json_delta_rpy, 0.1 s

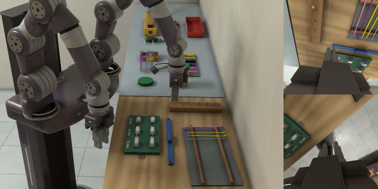R 307 -167 117, 0 0 -100, 0 -100 0, 24. L 361 249 104, -2 2 -100, 50 -87 -3, 5. Base. Camera 1016 -1020 920, -47 73 -49, 84 54 0

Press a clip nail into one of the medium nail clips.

{"left": {"position": {"x": -9.6, "y": -26.0, "z": 0.0}, "grip": 0.00}}
